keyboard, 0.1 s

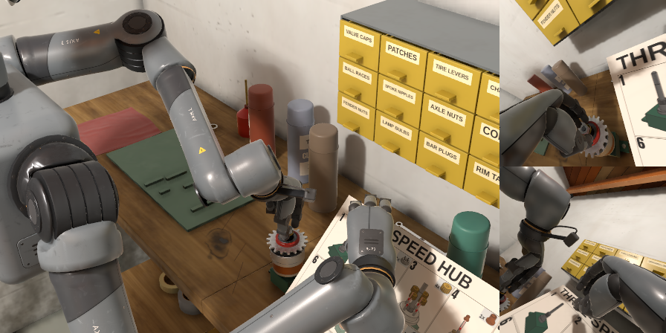R 150 650 814, 16 56 81, 9 -83 55, 12, tips 17 32 124, 25 61 124, 6 61 124, -14 61 121. L 34 737 929, 2 100 -1, -33 0 -94, 21, tips 17 -28 123, 25 -65 124, 6 -66 125, -13 -40 66. Base. Camera 1780, -3 54 84, 100 5 0

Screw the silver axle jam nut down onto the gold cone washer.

-
